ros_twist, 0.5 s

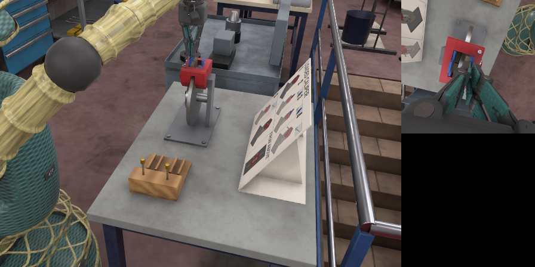R 611 281 288, 1 0 -100, -100 6 -1, 5. Camera 812 -830 753, -11 81 -58, 98 17 5

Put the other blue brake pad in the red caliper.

twist: {linear: {x: 0.001, y: -0.001, z: -0.025}, angular: {x: 0.00, y: 0.00, z: 0.00}}
gripper: {position: 0.000}
